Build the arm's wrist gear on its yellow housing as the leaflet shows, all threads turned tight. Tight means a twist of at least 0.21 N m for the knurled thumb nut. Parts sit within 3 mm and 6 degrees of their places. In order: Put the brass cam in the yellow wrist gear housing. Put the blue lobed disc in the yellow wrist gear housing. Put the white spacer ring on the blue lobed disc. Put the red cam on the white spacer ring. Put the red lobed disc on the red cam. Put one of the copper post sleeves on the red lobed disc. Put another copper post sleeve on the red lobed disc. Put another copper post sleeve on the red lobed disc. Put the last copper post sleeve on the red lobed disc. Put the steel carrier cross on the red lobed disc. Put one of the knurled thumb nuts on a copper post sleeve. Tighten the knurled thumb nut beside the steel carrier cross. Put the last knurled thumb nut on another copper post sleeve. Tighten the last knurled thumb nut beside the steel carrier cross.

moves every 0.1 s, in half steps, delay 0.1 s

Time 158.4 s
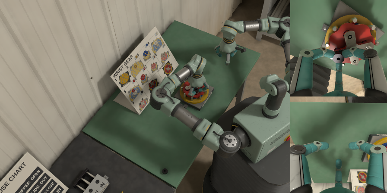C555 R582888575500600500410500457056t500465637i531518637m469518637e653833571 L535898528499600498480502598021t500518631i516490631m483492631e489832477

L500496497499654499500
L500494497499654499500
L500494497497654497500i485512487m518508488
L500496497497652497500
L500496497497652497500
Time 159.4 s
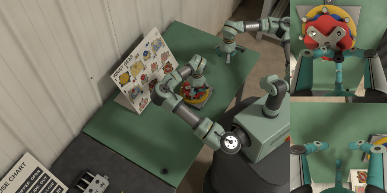C555 R582888575500600500410500457056t500465637i531518637m469518637e653833571 L535898528499600498596501472021t500518631i516490631m484491631e491824477

L500496497500654497500
L500496497499654499500
L500496497499646499500
L500496497499606499500
L500496497499562499500
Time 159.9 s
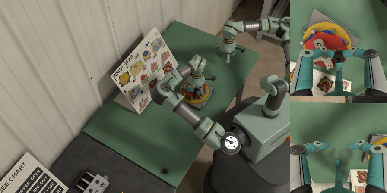C555 R582888575500600500410500457056t500465637i531518637m469518637e653833571 L535898528499600499531499405021t500518631i516490631m484491631e492821477

hold
hold
hold
hold
L500496497500498500500t500491495i488510491m514506491
L500496497500486500500t500497498i495504497m505502497
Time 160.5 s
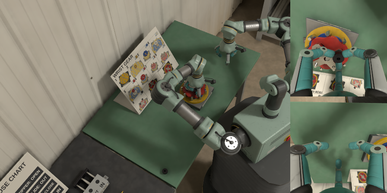C555 R582888575500600500410500457056t500465637i531518637m469518637e653833571 L535898528499600498520499402021t500518631i516490631m484491631e492821477

L500496497501448501500t500501500i500499500m499500500
L500496497501406501500t500502500i501499500m498499500
L500496497503374503500t500503500i502498500m498499500e496520504
L500498497503358503500m498499499
L500498497503352503500t500502499i501499499
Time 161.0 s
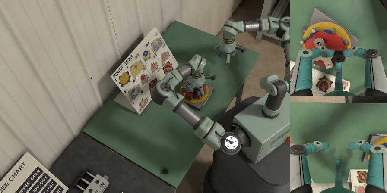C555 R582888575500600500410500457056t500465637i531518637m469518637e653833571 L535897528499600498563500422028t500522632i519489632m481489632e492822477

L500498497501350501500t500501500i501500500m499499500
L500498497501348501500t500501501i501500501m499499501
L500498497503348503500t500501501i502500501
L500498497503348503500t500501501i501499501m499499501
L500498497503348503500
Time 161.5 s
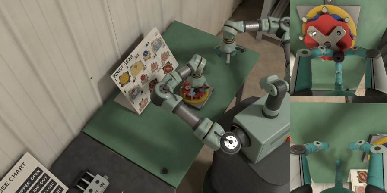C555 R582888575500600500410500457056t500465637i531518637m469518637e653833571 L535897528499600498599502512031t500524632i520488632m480488632e491826477

L500498497503348503500
L500496497503348503500i501500500
L500498497503348503500
L500498497503348503500
L500498497503348503500
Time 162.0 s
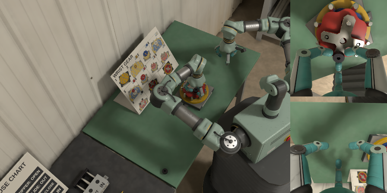C555 R582888575500600500410500457056t500465637i531518637m469518637e653833571 L535897528499600498541502591033t500524633i521488632m479488632e489830477

L500498497503348503500
L500498497503348503500
L500498497503348503500
L500498497503348503500
L501498499503350503500
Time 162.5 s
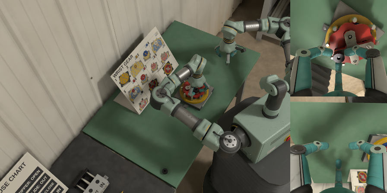C555 R582888575500600500410500457056t500465637i531518637m469518637e653833571 L535898528498600498444501583033t500524633i521488632m479488632e488835478

L500498497503350503500
L500498497503348503500
L500498497504348502500e496546504
L500498497504348502500
L500498497503348500500
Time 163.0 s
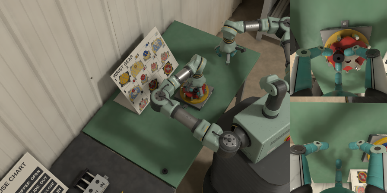C555 R582888575500600500410500457056t500465637i531518637m469518637e653833571 L535897528498600499400498496033t500524633i521488632m479488632e488842478

L500498497501348501500
L500498497501348501500
L501498499501356501500t500496500i496502500m503502500
L500498497501394501500t500489500i490506500m509506500
L500498497501446501500t500496498i495503497m505503497
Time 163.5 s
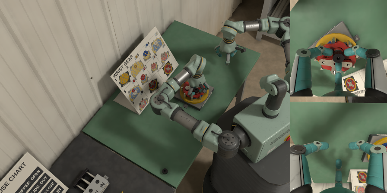C555 R582888575500600500410500457056t500465637i531518637m469518637e653833571 L535897528499600498450498413029t500522633i520489633m481489632e488849479

L500498497500520500500t500493494i489506492m511506492
L501498499499582499500t500488490i482509484m517510485
L500496497499622499500t500487491i482510485m517511486
L500494497499642499500i483510487
L500494497499648499500m516509488
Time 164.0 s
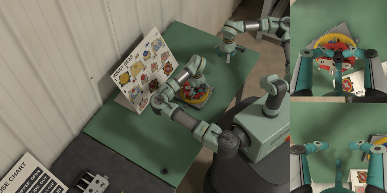C555 R582888575500600500410500457056t500465637i531518637m469518637e653833571 L535898528499600498428498430022t500519631i516491630m484491630e488846479

L500494497497652497500
L500494497497652497500
L500494497497652497500
L500494497499652496500
L500494497499652496500
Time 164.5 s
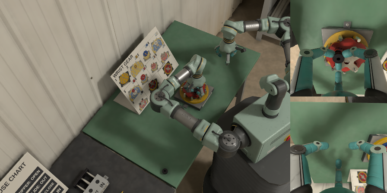C555 R582888575500600500410500457056t500465637i531518637m469518637e653833571 L535898528498600498403499524022t500518631i517491631m484490630e488838478

L500494497499652496500
L500494497499652499500
L500494497499654499500
L500494497499654499500
L500494497497654497500
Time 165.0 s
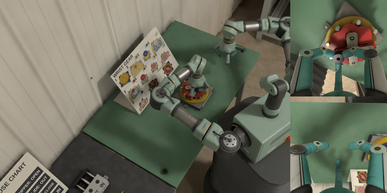C555 R582888575500600500410500457056t500465637i531518637m469518637e653833571 L535898528499600498471501596021t500518631i517491631m484490630e489832478

L500494497497652497500
L500494497497652497500
L500494497499652499500
L500494497500652497500
L500494497499652496500
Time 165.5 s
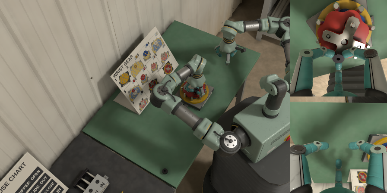C555 R582888575500600500410500457056t500465637i531518637m469518637e653833571 L535898528498600498566502575021t500518630i516491631m484490631e490827477

L500494497497652497500
L500494497497654497500
L500494497499654499500
L500494497499654499500
L500494497499652499500
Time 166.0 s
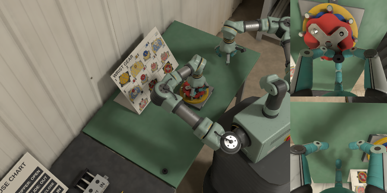C555 R582888575500600500410500457056t500465637i531518637m469518637e653833571 L535898528499600498598501482021t500518631i516491631m484490631e491823477

L500494497497652497500
L500494497497652497500
L500494497497646497500
L500494497499608499500
hold
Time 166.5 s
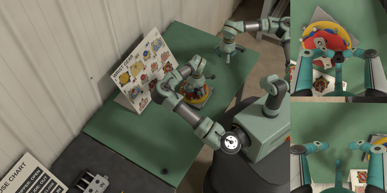C555 R582888575500600500410500457056t500465637i531518637m469518637e653833571 L535898528499600498537499407021t500518631i516491631m484490631e492821477

hold
hold
hold
hold
L500494497500498500500t500491495i487508491m513508491
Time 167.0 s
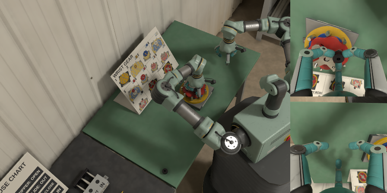C555 R582888575500600500410500457056t500465637i531518637m469518637e653833571 L535898528499600498520498402021t500518631i516491631m484490631e493820477

L500494497500488500500t500497498i495503497m505503497
L500494497501452501500t500501500i500499500m499500500
L500496497501410501500t500502500i501499500m498499500
L500496497503378503500t500503499i502498499m497499499e494522503
L500498497503364503500
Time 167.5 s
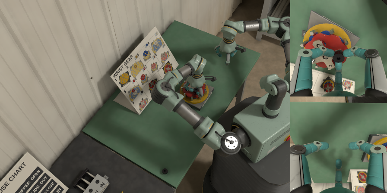C555 R582888575500600500410500457056t500465637i531518637m469518637e653833571 L535898528499600498554499416027t500521631i519490631m482489631e492821477

L500498497501358501500i501499500
L500498497501356501500
L500498497501354501500t500501501i501499501m499499501
L500498497503354503500t500501502i501499501m499499502
L500498497503354503500t500501502
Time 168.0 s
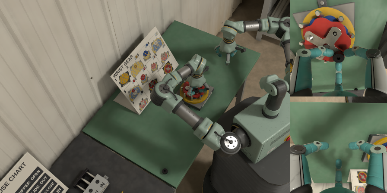C555 R582888575500600500410500457056t500465637i531518637m469518637e653833571 L535898528499600498600501496031t500523631i520488632m480488631e491825477

L500498497503356503500t500501501
L500498497503356503500i501500501
L500498497503356503500
L500498497503354503500m499500500
L500498497503354503500
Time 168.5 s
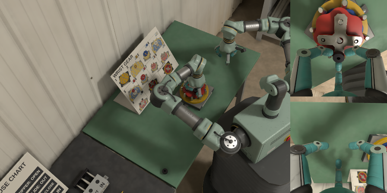C555 R582888575500600500410500457056t500465637i531518637m469518637e653833571 L535898528499600498559502581032t500524632i521488633m479488632e490829477

L500498497503354503500
L500498497503354503500
L500498497501354501500
L500498497503356503500
L500498497501356501500
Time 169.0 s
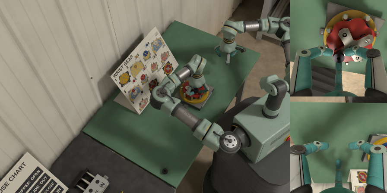C555 R582888575500600500410500457056t500465637i531518637m469518637e653833571 L535898528499600498466501594033t500524632i521488633m478488632e489833477

L500498497503356503500
L500498497503354503500
L500498497503354503500
L500498497503354503500
L500498497501354501500
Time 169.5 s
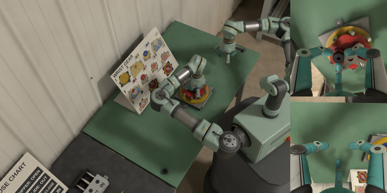C555 R582888575500600500410500457056t500465637i531518637m469518637e653833571 L535898528498600498403499524033t500524632i521488633m478488632e488839478

L500498497501356501500
L500498497503356503500
L500498497503356503500
L501498499503362503500t500496500i496502500m504502500
L501498499501398501500t500489500i490505500m510506500
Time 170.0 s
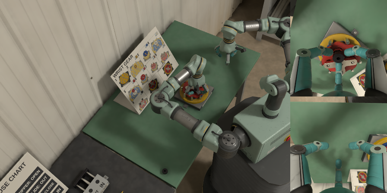C555 R582888575500600500410500457056t500465637i531518637m469518637e653833571 L535898528499600498425498434032t500523632i520488633m479488632e488845479

L500498497501446501500t500496498i495503497m505503497
L500496497500516500500t500492495i489506492m511506492
L500498497499574499500t500488490i482510484m517510485
L500496497499614499500t500487491i481510485m518510486
L500494497500632497500
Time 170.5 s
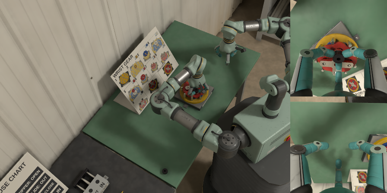C555 R582888575500600500410500457056t500465637i531518637m469518637e653833571 L535898528498600498420498439021t500518631i516490631m484491631e488845479

L500494497500640497500
L500494497497642497500
L500494497497642497500
L501494499497642497500
L500494497499640499500
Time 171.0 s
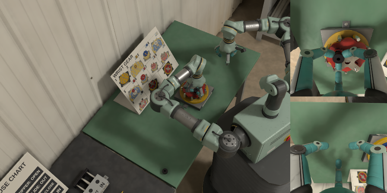C555 R582888575500600500410500457056t500465637i531518637m469518637e653833571 L535898528499600498404499529021t500518631i516490631m484491631e488838478

L500494497499642499500
L500494497499642499500
L502494496497642497500i483511487
L502494496497642497500
L500494497497642497500
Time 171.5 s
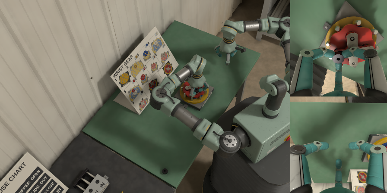C555 R582888575500600500410500457056t500465637i531518637m469518637e653833571 L535898528499600498468501595021t500518631i516490631m484491631e489832477

L500494497499642499500
L500494497500642497500
L500494497500640497500
L500496497497638497500
L500494497499618499500
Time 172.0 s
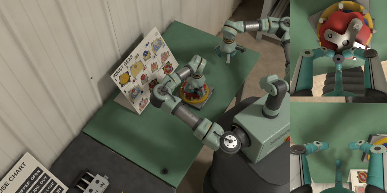C555 R582888575500600500410500457056t500465637i531518637m469518637e653833571 L535898528499600499558502581021t500518631i516490631m484491631e490828477

L500494497499596499500
L500494497499578499500
L499494496499568499500
L499494496499564499500
L499494496500562500500i483512486
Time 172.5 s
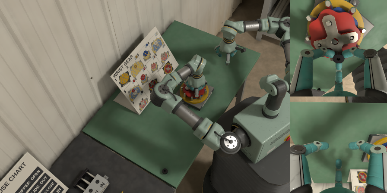C555 R582888575500600500410500457056t500465637i531518637m469518637e653833571 L535898528499600498593502537021t500518631i515490631m483491631e491826477

L500494497500562500500
L500494497500564500500
L500494497499564499500
L499494496499562499500
L499494496499550499500i485514486m519506486
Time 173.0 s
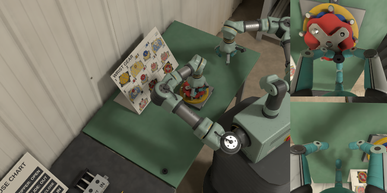C555 R582888575500600500410500457056t500465637i531518637m469518637e653833571 L535898529499600498600501496021t500518631i514489631m482493631e491824477

L499494496500538500500
L500494494500530500500
L499494496500526500500
L499498496500496500500i487515486m521505486
hold
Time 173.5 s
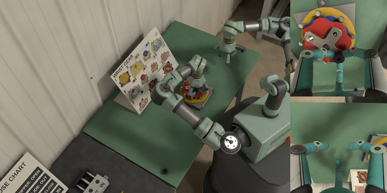C555 R582888575500600500410500457056t500465637i531518637m469518637e653833571 L535898528499600498597501477021t500519631i514488631m482494631e492824477

hold
hold
Li487516486m521504486
Lt500490494i488510490m517503490
Lt500497498i496505497m506501497
L500496497t500501500i500499500m499500500
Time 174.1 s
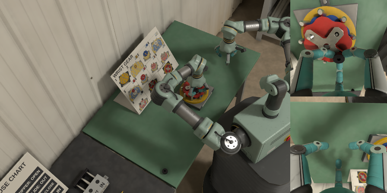C555 R582888575500600500410500457056t500465637i531518637m469518637e653833571 L535898529499600498599501483023t500519631i515489631m481493632e491824477

Lt500502500i501499500m499499500
Lt500503500i502499500m498498500
Lt500504500i503499499m497498499
Lt500505500i506499500m497496500
Lt500503501
Li504500501m499497501
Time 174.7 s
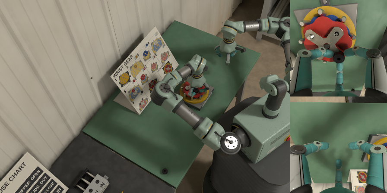C555 R582888575500600500410500457056t500465637i531518637m469518637e653833571 L535898528499600498598501482033t500525631i519487631m478490631e492824477

Lm500498501
hold
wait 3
L500470497
L496446493t500501500i501500500m499499500
L477440475500492500500
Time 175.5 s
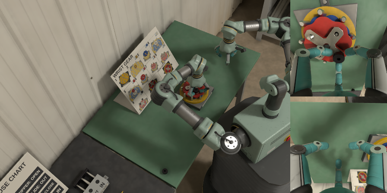C555 R582888575500600500410500457056t500465637i531518637m469518637e653833571 L535897528499600498598501482036t500526632i522487632m477487632e492822476

L453456448500480500500
L429480419500466500500
L413496395503454500500
L408508381503442500500
L408514373501434501500
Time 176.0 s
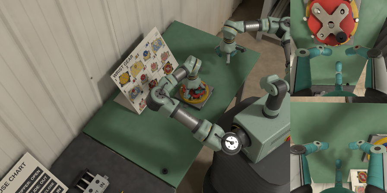C555 R582888575500600500410499457056t500465637i531518637m469518637e653833571 L524891516499600499600501500038t500527632i523487632m476486633e481820459

L414516370500428500500
L418516366500422500500
L423518365500418500500
L427520361500416500500
L432520359500414500500
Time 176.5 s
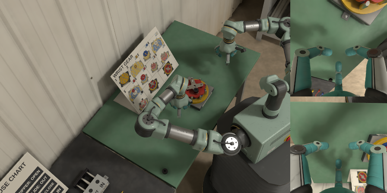C555 R582888575500600500410500457056t500465637i531518637m469518637e653833571 L508894491500600499587501549038t500527632i523487632m476486633e471827428

L436520358500412500500
L440520357501412501500
L444522356500414500500
L449522355500416500500
L453522353500420500500
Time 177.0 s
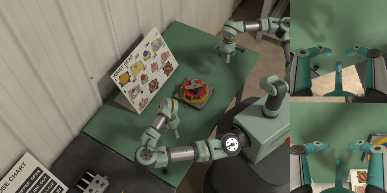C555 R582888574500600500410500457056t500465637i531518637m469518637e653833571 L495899463500600500545500589038t500527632i523487632m476486633e472840393

L459524351499426501500
L463524350499430501500
L469526356499440501500e593606367
L475524366497448500500
L482524392497462500500
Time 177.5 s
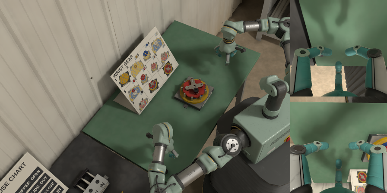C555 R582888574500600500410500457056t500465637i531518637m469518637e653833571 L487904434500600501498499600038t500527632i523487632m476486633e489861363

L488520419497474500500
L494512452499486501500
L498506474
hold
hold
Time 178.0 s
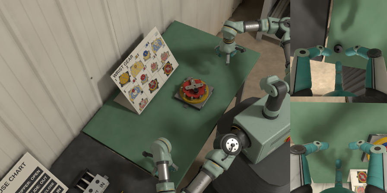C555 R582888574500600500410500457056t500465637i531518637m469518637e652833571 L486907421500600501483500599038t500527632i523487632m476486633e498866354

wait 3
L503496500
L504496502
hold
L504496502
hold
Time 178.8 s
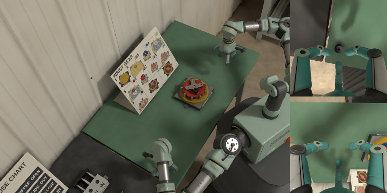C555 R582888574500600500410500457056t500465637i531518637m469518637e652833571 L486907421500600500483500599038t500527632i523487632m476486633e498866354

hold
hold
L504510499e504492496
L504522499e507498496
L506538497500498500500
L506546497
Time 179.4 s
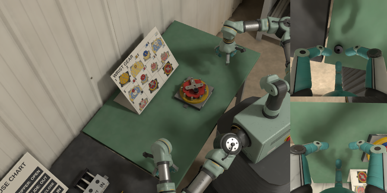C555 R582888574500600500410500457056t500465637i531518637m469518637e653832571 L486910421500600500483500599038t500527632i523487632m476486633e499866354

L506542497
L504532499
L503520500
L503512500
hold
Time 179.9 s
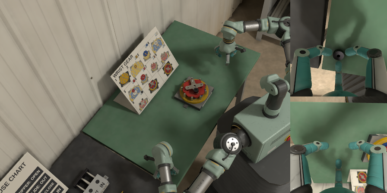C555 R582888574500600500410500457056t500465637i531518637m469518637e653832571 L486917421500600500483500598038t500527632i523487632m476486633e500867353

hold
hold
Lt500496500i497502500m503502500
Lt500488500i490506500m510506500
L501498499m510506500
Lt500493500
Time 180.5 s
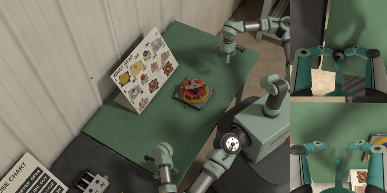C555 R582888574500600500410500457056t500465637i531518637m469518637e653832571 L486918421500600500483500598026t500520633i518489633m482489633e501868353

Lt500502498i497502497m502501497
Lt500498495i492505492m507504493
Lt500495494i489507490m510506491
Lt500496497i494504495m505502496
Lt500497498i495503497
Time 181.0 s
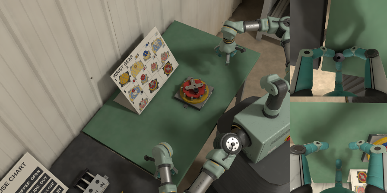C555 R582888574500600500410500457056t500465637i531518637m469518637e653832571 L486918421500600500483500598023t500520631i517491631m483491631e501868353

hold
hold
Lm504502498
hold
hold
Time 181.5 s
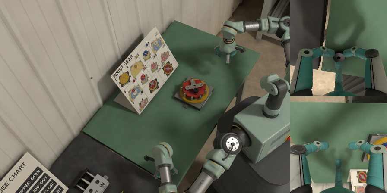C555 R582888574500600500410500457056t500465637i531518637m469518637e653832571 L486918421500600500483500598023t500520631i517491631m483491631e501868353

L503484500
L504472504500498500500
L506460530500490500500t500497499
L508454563500478500500e432474562
L515452600500460500500
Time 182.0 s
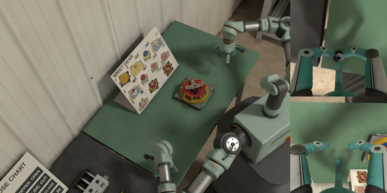C555 R582888574500600500410500457056t500465637i531518637m469518637e653832571 L487913425500600500478500598023t500520631i517491631m483491631e496866356

L520454626500446500500
L523456636500434500500
L528458637500426500500t500495497i492504495m506504496e404368650
L535462639500420500500t500494497i491505494m507504496e422378663
L542464641501414499500
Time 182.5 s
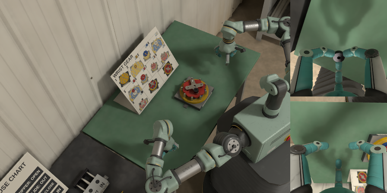C555 R582888575500600500410500457056t500465637i531518637m469518637e653832571 L490905450499600499440500580023t500520631i517491631m483491631e476845382

L546468642503410497500t500494497
L544468641503408497500i491506494
L546470637501408499500
L548470632503408500500
L549470628503406500500e501468650
